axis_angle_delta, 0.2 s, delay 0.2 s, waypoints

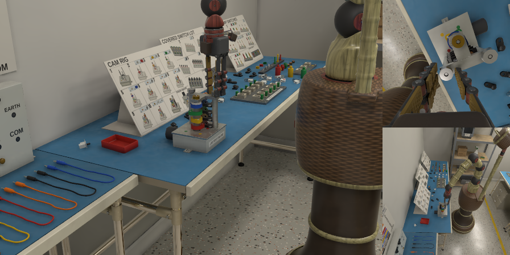R 440 213 194, -1 0 -100, 90 -43 -1, 36. Base. Camera -111 1580 615, 40 -85 -35, -91 -42 -2

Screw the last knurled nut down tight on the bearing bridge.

position: -0.1 0.0 0.0; rotation: 0.01 0.00 1.00 56.2
base: 0.0 0.1 0.0
